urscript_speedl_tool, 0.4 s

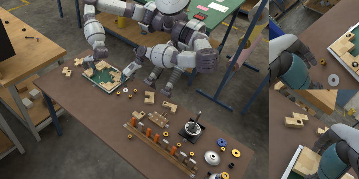R -277 1189 1282, 1 100 0, -77 1 64, 63, tips 22 16 153, 30 100 154, 6 100 154. L 21 1128 1118, 0 100 0, 76 0 65, 49, tips 21 -23 153, 30 -92 155, 5 -92 155. Base. Camera 1243, 4 73 68, 100 -6 0

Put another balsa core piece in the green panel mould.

speedl(in_tool([-0.003, 0.001, 0.019, 0.00, 0.00, 0.00]), a=5) # right
rq_move(151) # right
set_thumb([0.000, 0.000, 0.000]) # right
set_index([0.000, 0.000, 0.000]) # right
set_middle([0.000, 0.000, 0.000]) # right
speedl(in_tool([0.000, 0.000, 0.000, 0.00, 0.00, 0.00]), a=5) # left
rq_move(151) # left
set_thumb([0.000, 0.000, 0.000]) # left
set_index([0.000, 0.000, 0.000]) # left
set_middle([0.000, 0.000, 0.000]) # left
set_base([0.000, 0.000, 0.000])
